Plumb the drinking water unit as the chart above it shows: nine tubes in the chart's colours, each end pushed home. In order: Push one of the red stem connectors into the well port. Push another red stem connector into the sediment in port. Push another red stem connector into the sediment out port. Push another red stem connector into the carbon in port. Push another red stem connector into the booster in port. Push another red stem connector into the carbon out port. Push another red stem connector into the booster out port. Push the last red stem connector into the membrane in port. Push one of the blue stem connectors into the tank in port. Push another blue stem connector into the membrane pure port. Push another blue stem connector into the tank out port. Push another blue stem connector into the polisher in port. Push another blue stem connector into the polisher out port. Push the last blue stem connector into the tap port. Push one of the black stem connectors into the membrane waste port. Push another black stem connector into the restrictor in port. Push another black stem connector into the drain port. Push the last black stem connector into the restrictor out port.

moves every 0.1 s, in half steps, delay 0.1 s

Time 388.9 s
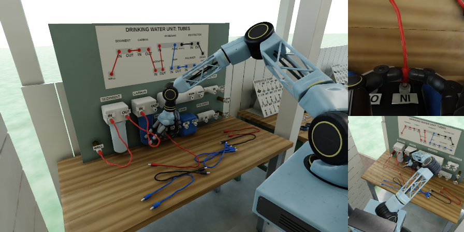C524 R493641498490599507415495448008t500482657i530625657m500513659r470625656e598514474

R500500504
hold
hold
hold
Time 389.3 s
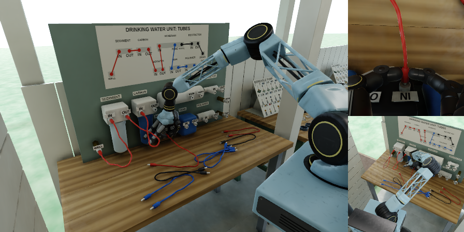C524 R493642499490599506415495448008t500482657i530625657m500514659r470625656e597515474

R497500505
R494500510
R491500515
R491498515
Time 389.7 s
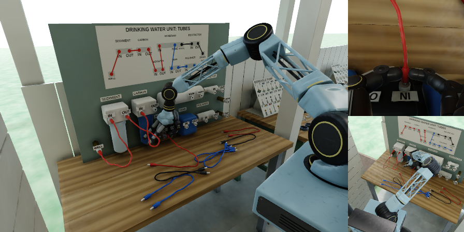C524 R492642500490599507415495448008t500482657i530625657m500514659r470625656e597515474

R491498518
R489498519
R491500515
R494498513r500502498
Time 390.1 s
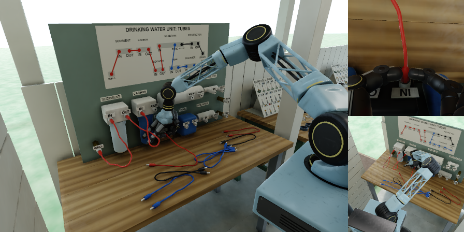C524 R491642501490599506415495447008t500482657i530625657m500513659r470626656e596516474

R493500512r500505495
hold
Rr500505495
R496498507
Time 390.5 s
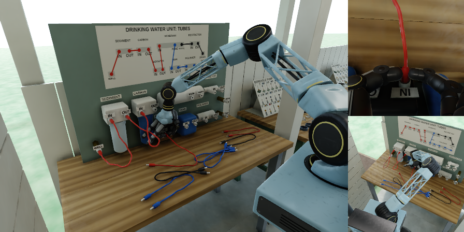C524 R491642502490599507415495447008t500482657i530625657m500513659r470629653e596516474

R500498500
R502500497
Rr500493507
Rr500491509
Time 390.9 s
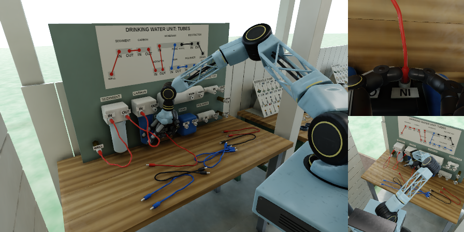C524 R491642501490599507415495448008t500482657i530625657m500514659r470631651e596515474

Rr500490510
Rr500494506
Rr500499501
Rr500504496
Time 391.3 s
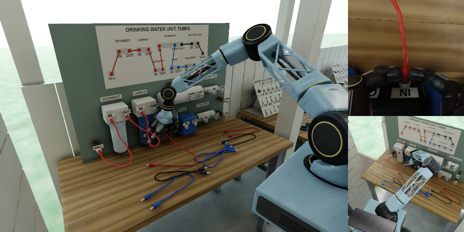C524 R491642501490599507415495447008t500482657i530625657m500513659r470623659e596515474

Rt500511494m500481489r500502498
Rt500504498m500493497r500501500
Rt500499500m500499500r500499501
R501500498m500500499
Rt500500499m500500499
Rt500499499m500500499
R502500501t500497500m500502500
Rt500493501m500508500r500501499
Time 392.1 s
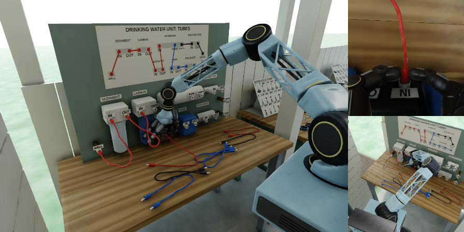C524 R491642501490599507415495448012t500480657i530625657m500515660r470623659e596515474

Rt500492501m500510500r500502498
Rt500496500m500507500r500502498
Rt500499500m500502500r500505495
Rr500506494
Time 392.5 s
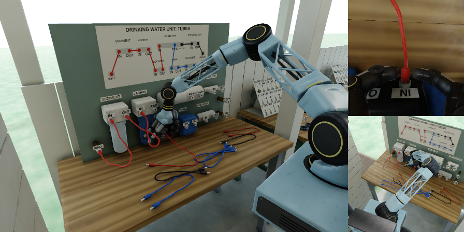C524 R492642501490599507415495448027t500473657i530625657m500524660r470623659e596515474

hold
Rr500503497
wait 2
R510482480t500503501m500497501r500500499e515484495
R519466460500496500500t500505501m500496501e526466488
R525464436501480498500m500495500r500501499e530460485
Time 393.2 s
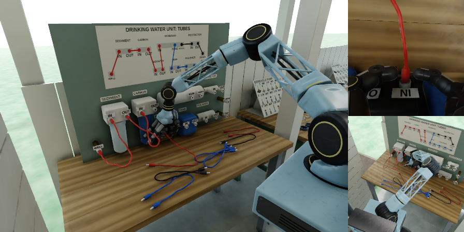C524 R492641500490599507415495448025t500474658i530625657m500523660r470624658e597514474

R520478421499462497500t500504500m500496500
R511506413500446496500t500500499m500497499
R500522411500436496500t500504497i500497503m500491496r500500499e499512506
R491530406500430496500t500501500i500499500m500499500r500503497e489522510
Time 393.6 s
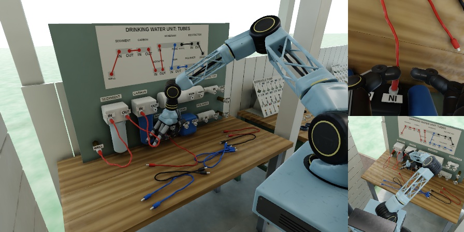C524 R496636486490599505429497429016t500479658i530625657m500518660r470622660e602508471

R488526404500430496500t500502499i500499501m500496499r500502498e483522509
R480518399500434496500t500500501i500502498m500504502r500503497e474518505
R472516404499440497500r500503497e465520504
R476528432499456497500e465524504
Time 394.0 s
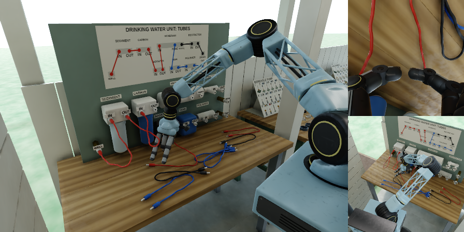C524 R494641466491600502471499404011t500480657i530625657m500514659r470619662e598512473

R486538461500476500500i500502498r500506494e473526507
R495530485500492500500e486522508
R496512495e495510504
Re500500500
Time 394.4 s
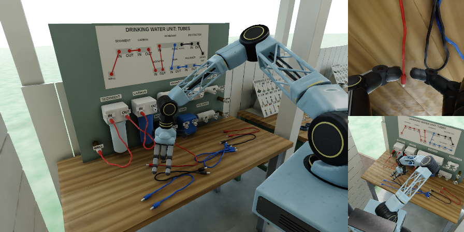C524 R491647456492600500492500400014t500480658i530622659m500517660r470619662e592516474

R500500500
hold
R506510501
R515530507500498500500
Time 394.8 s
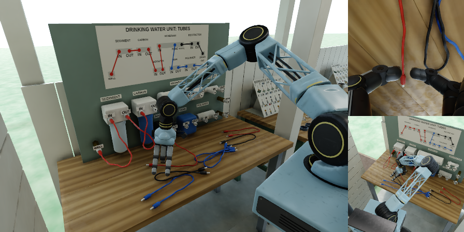C524 R490648456492600500492500400014t500480658i530623659m500517660r470619662e592517474

R519548507
R515552507e499530513
R508546502e495530511
R505538503
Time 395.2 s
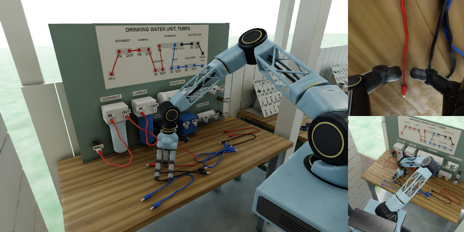C524 R493655457492600500492500400014t500480658i530623659m500517660r470619662e592520475

R502526501
R500512500i500503497
hold
Ri500502498r500503497
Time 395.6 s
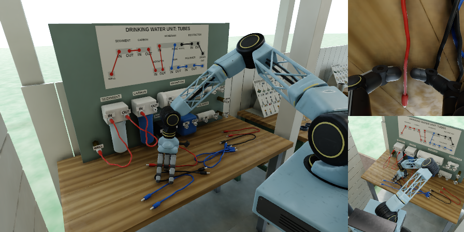C524 R494661457492600499493498400014t500480658i530624657m500517660r470619662e591524477

Ri500503497
Rt500501500i500501499m500499500r500506495
Rt500505500m500495500
hold
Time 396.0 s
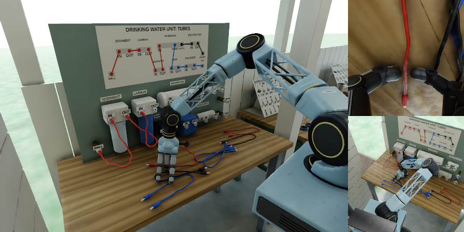C524 R494661457492600499493498400013t500480657i530625657m500517660r470620661e591524477

Rm500495500
Rt500503501m500496501
Rt500503501m500496501
Rt500503500m500495500
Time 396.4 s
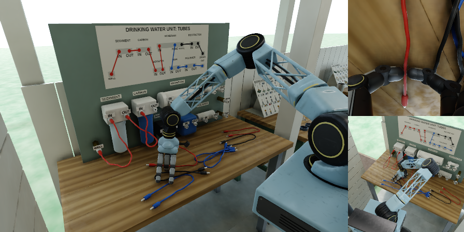C524 R494661457492600499493498400002t500485657i530625657m500511660r470625657e591524477

Rt500504500m500495500
Rt500504500m500495500
Rt500501499m500496498
Rt500508495i500497502m500486491r500497502
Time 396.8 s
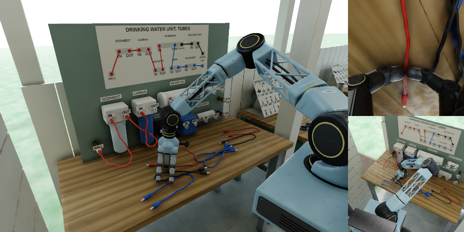C524 R494660457492600499493499400000t500487658i530624657m500510661r470625657e591524477

Rt500514491i500494505m500477484r500493506
Rt500516489i500490508m500473481r500492506
Ri500489509m500474482r500492506
Ri500488509r500492506
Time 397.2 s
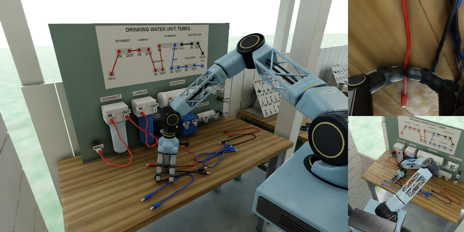C524 R494660457492600498493498400000t500487658i530621660m500508660r470617663e591525477

Rt500517489i500488509r500492505
Ri500488509r500492505
Rr500492505
Ri500506495r500511492
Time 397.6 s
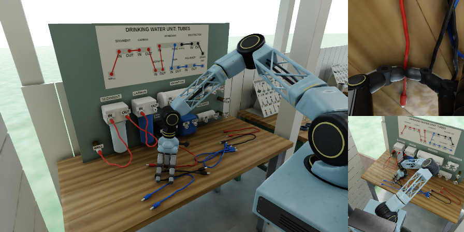C524 R494660456492600497492496400000t500487658i530618662m500508660r470610668e592525477

Ri500506495r500514489
Ri500506495r500514489
Ri500505495r500511490
Rr500505496
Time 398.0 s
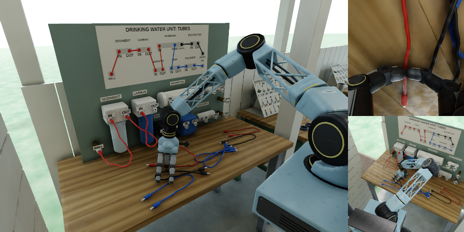C524 R494660457492600498493498400000t500488658i530623658m500508660r470621659e592525477

R500506500
Ri500504496
hold
hold
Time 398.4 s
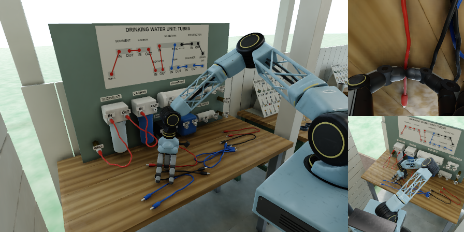C524 R494660457492600500493499400000t500487658i530624657m500508660r470627655e591524477

Ri500503497
hold
hold
R514496504
R531488507
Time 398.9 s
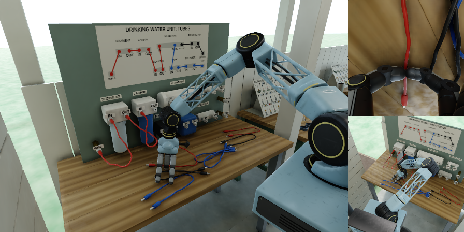C524 R494660457492600500492500400000t500487658i530626656m500508660r470626655e591523476

R550482509e548478501
R560484508m500474481e556478501
R565494512e557480502
R563502512e551486501
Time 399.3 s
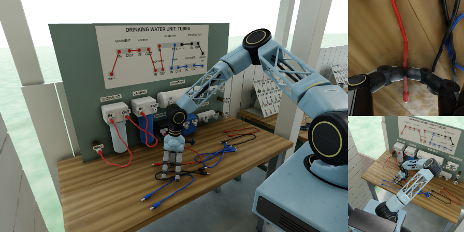C524 R502658458492600500492500400000t500487658i530626656m500508660r470626655e599520476

R550512509
R536520506
R519514504
hold
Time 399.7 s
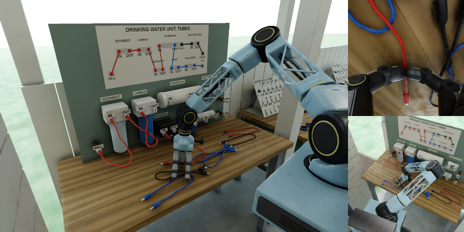C524 R513660460492600500493500400000t500487658i530626656m500508660r470626655e607518477

hold
hold
hold
hold
R498502499
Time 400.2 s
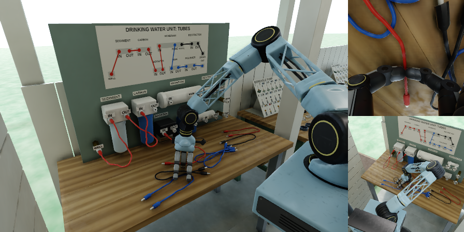C524 R514660461492600500492500400000t500487658i530626656m500508660r470626655e607518477

R497502498
hold
hold
hold
Rt500499499i500499500m500504500r500498502
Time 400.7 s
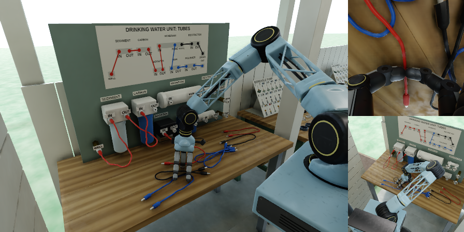C524 R513660460492600500492500400000t500487658i530626656m500508660r470626655e607518477

Rt500494500m500509500
Rt500489500i500501499m500514499
Rt500485500i500502498m500516500
Rt500485500i500503497m500509500
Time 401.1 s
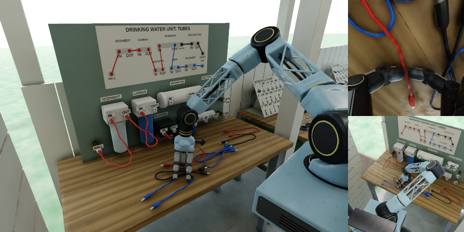C524 R513660460492600500492499400014t500481658i530623659m500518660r470625657e607518477

Rt500488499m500503500
R502502501t500492500i500503496m500499500
Rt500497500
Ri500504496
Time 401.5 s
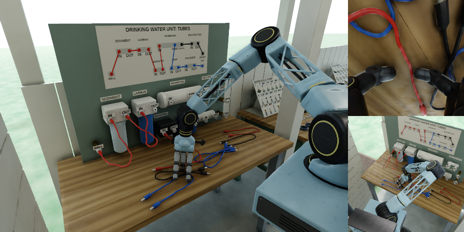C524 R513661460492600500492499400032t500468657i530622659m500524660r470625657e607518477

Rt500503501i500504495
Rt500506501i500505495m500500501
R500500500i500505494
R500490500t500503499i500502498m500496498
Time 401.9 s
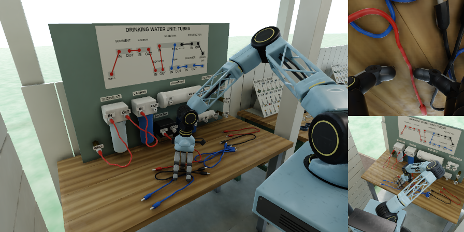C524 R513661461492600500492499400030t500470658i530623659m500523660r470625657e607518477

R500470500t500505498i500498502m500490496r500496504
R499454509t500507497i500493506m500487494r500492507e520476491
R501452526t500501501i500504496m500504502r500501499e527480493
R505462543i500505495e530490497
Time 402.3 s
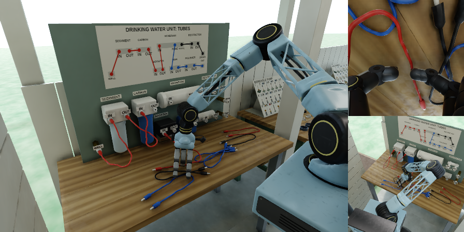C524 R513654462492600500492500400013t500477656i530619662m500514656r470619662e610514475

R505470550r500505496e529494499
R504480540r500503497
R502490520t500499500i500501499
hold
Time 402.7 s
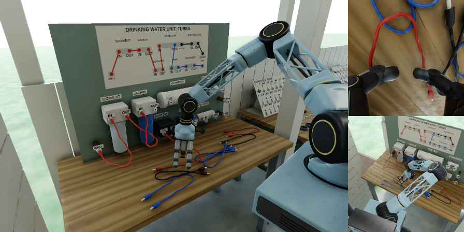C524 R514649470492600500492500400024t500475658i530624657m500523660r470623658e614513475

R498500499
R502500501
R498500499
R481496486500498500500
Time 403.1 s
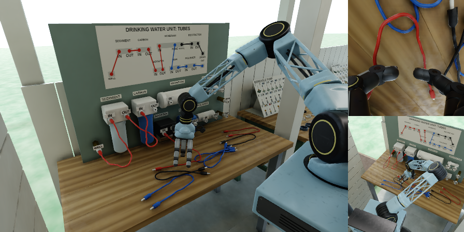C524 R514649471492600500492500400025t500475658i530625657m500523660r470624657e614513475

R457492471499494502500
R435494456500484504500e456512504
R425496446500474507500e452522506
R418490443500470507500e444522504
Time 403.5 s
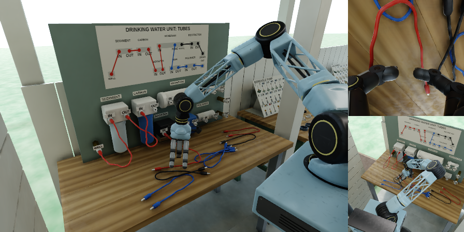C524 R507647465491600500498499400025t500475658i530625657m500523660r470624657e609514475

R412480444500472504500e436514498
R414478448501476503500e430512495
R422484451500480500500e431516494
R444506466500486500500e445522497
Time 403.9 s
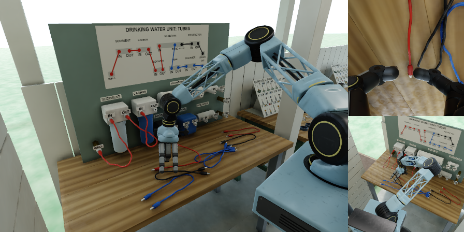C524 R488644453488599497519500402025t500475658i530625657m500523660r470624657e593518475

R467524480500492500500e462524501
R490524494
R497510498
R500500500
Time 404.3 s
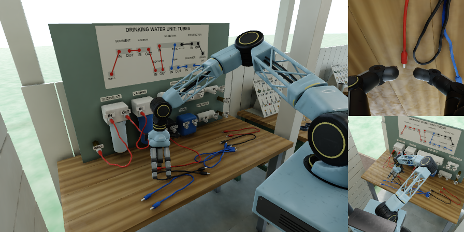C524 R482648449488599497524500403025t500475658i530625657m500523660r470624657e587522475

hold
hold
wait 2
R502498501
R502498504
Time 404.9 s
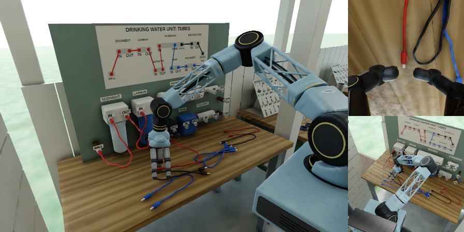C524 R482647449488599497524500403025t500475658i530625657m500523660r470624657e588522475

hold
hold
hold
R502518501500498500500
R503538502501496498500
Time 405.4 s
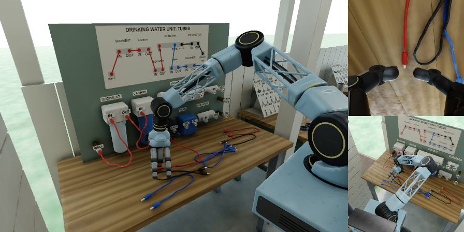C524 R482647450488599497524500403025t500475658i530625657m500523660r470625657e588521475

R503548502501496498500
R501542503502496501500e490528508
R502534501
R501530498
